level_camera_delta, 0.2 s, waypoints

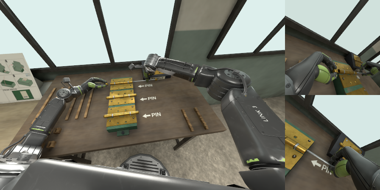R 31 443 509, 4 100 0, -7 0 100, 3, tips 15 38 124, 23 55 126, 6 56 124, -10 43 56, -22 41 51. L -254 442 467, 95 26 14, 14 1 -99, 8, tips 14 -34 124, 23 -56 125, 6 -57 125, -10 -43 56, -22 -42 51. Base. Head 7 50. Camera 1318, 0 77 64, 100 0 0

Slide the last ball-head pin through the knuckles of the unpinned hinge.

R496499498500499500497t503511496i499493498m500496499r500499500l501500501 L500500500500500500492t501489497i499507497m500504498r500500500l501500501 B500500500
